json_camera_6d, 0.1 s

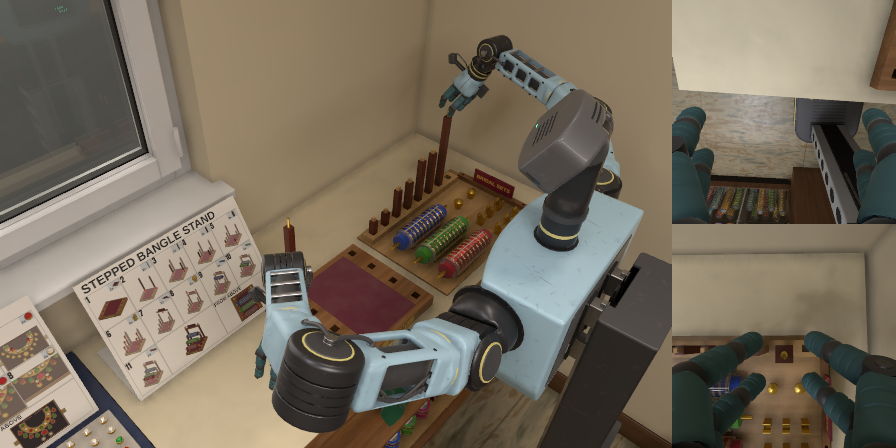R 328 -335 1671, -33 47 82, 69 -48 55, 30, tips 19 -23 131, 19 23 131, -19 22 131, -19 -23 131. L -84 244 1107, 0 75 66, 65 -51 57, 112, tips 19 66 131, 19 -66 131, -19 -66 131, -19 66 131. Base. Camera 1174, 0 -75 -66
{"right": {"position": [0.328, -0.335, 1.671], "rotation": [-0.646, -0.745, 0.166, 0.689, -0.475, 0.547], "gripper": 0.030, "thumb": [0.019, -0.023, 0.131], "index": [0.019, 0.023, 0.131], "middle": [-0.019, 0.022, 0.131], "ring": [-0.019, -0.023, 0.131]}, "left": {"position": [-0.084, 0.244, 1.107], "rotation": [-0.763, -0.428, 0.485, 0.647, -0.508, 0.569], "gripper": 0.112, "thumb": [0.019, 0.066, 0.131], "index": [0.019, -0.066, 0.131], "middle": [-0.019, -0.066, 0.131], "ring": [-0.019, 0.066, 0.131]}, "base": [0.000, 0.000, 0.000]}

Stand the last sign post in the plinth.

{"right": {"position": [0.328, -0.337, 1.674], "rotation": [-0.645, -0.747, 0.163, 0.692, -0.479, 0.540], "gripper": 0.030, "thumb": [0.019, -0.023, 0.131], "index": [0.019, 0.023, 0.131], "middle": [-0.019, 0.023, 0.131], "ring": [-0.019, -0.023, 0.130]}, "left": {"position": [-0.083, 0.244, 1.106], "rotation": [-0.763, -0.429, 0.484, 0.647, -0.508, 0.568], "gripper": 0.112, "thumb": [0.019, 0.066, 0.131], "index": [0.019, -0.066, 0.131], "middle": [-0.019, -0.066, 0.131], "ring": [-0.019, 0.066, 0.131]}, "base": [0.000, 0.000, 0.000]}
